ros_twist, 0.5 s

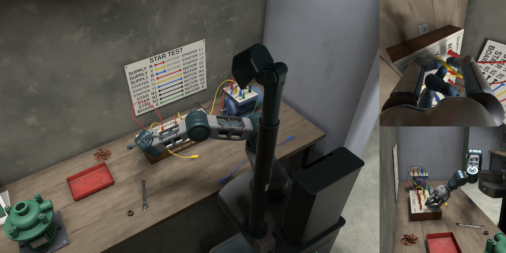R 632 277 854, 63 -31 -71, 34 -71 62, 0, tips 0 -16 158, 25 0 161, 0 -24 98, 2 0 150. Base. Camera -532 624 2006, 67 -32 -67, -49 -87 -7

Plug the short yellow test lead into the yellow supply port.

twist: {linear: {x: 0.002, y: -0.006, z: -0.002}, angular: {x: -0.01, y: 0.00, z: 0.45}}
gripper: {position: 0.000}
thumb: {thumb_x: 0.000, thumb_y: -0.004, thumb_z: 0.002}
index: {index_x: 0.000, index_y: 0.000, index_z: 0.000}
middle: {middle_x: 0.000, middle_y: 0.000, middle_z: 0.000}
ring: {ring_x: 0.000, ring_y: 0.000, ring_z: 0.000}
cmd_vel: {linear: {x: 0.000, y: 0.000}, angular: {z: 0.000}}
